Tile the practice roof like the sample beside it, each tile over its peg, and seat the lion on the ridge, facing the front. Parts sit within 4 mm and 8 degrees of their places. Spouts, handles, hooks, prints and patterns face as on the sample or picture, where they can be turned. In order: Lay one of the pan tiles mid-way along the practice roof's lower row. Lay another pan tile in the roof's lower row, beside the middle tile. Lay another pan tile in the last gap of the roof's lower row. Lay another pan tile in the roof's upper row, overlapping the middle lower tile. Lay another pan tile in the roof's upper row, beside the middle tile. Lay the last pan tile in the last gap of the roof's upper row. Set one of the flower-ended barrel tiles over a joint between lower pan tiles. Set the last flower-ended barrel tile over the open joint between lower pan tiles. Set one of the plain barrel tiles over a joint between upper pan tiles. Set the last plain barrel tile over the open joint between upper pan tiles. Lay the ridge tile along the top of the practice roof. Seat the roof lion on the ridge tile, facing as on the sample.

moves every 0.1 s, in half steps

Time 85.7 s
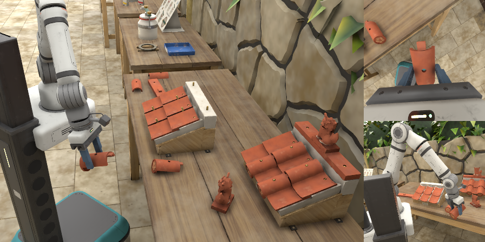C533 R439680463521598494473500404055e399553522

B481500499
B488500499
B495500500
B499500508
B501500522
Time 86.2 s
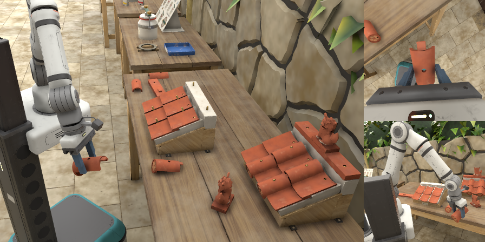C533 R435680458521598494473500404055e396553517

R502498501 B500500542
B500500563
R502500501 B500499580
R501500503 B500499593
B500497601
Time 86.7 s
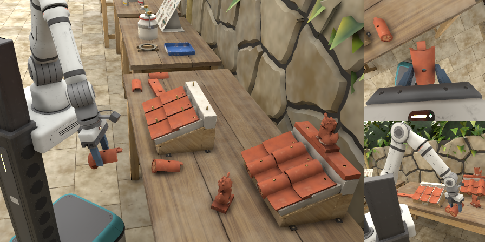C533 R447680470522598498487500401055e399554523

B499495603
R501500498 B499494601
B500493596
B499490580
B499488561
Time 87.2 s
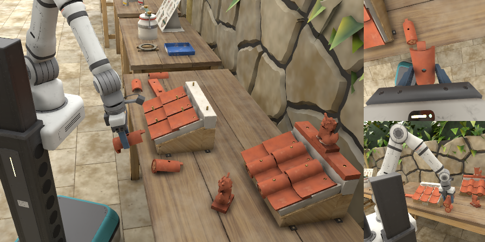C533 R460679492522598502510500401055e402553531

B501488541
R498498499 B504487523
B511486510
R500500496 B521486507
B532487511
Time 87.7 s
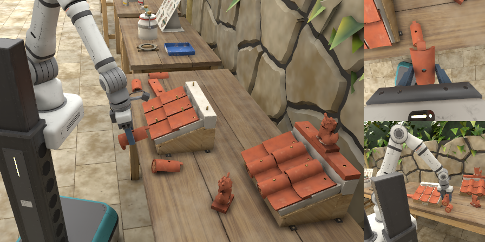C533 R464680499521598504517501401055e403554535

R500498506498500499500 B542488516
R500498504 B550489518
B556490519
B560491519
B562492519
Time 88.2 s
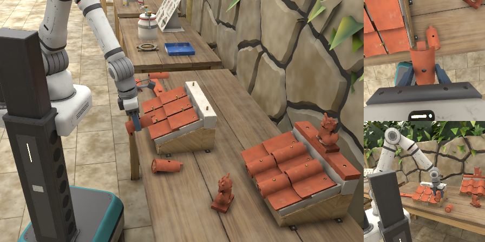C533 R468680522522598504516500401055e407553559

B561493520
B558494520
B553494520
R500500500 B546495520
B538495520
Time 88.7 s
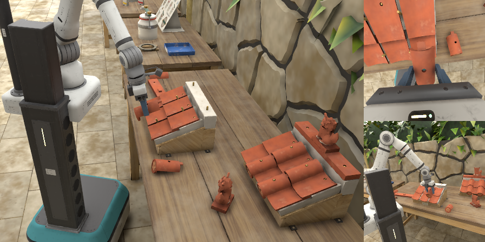C533 R472680548522598503516500401055e411553585

B527495520
B516495520
hold
hold
hold
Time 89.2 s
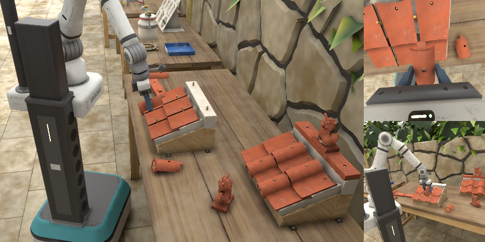C533 R475680557522598504519500402055e413553592

R500498500
hold
hold
hold
hold
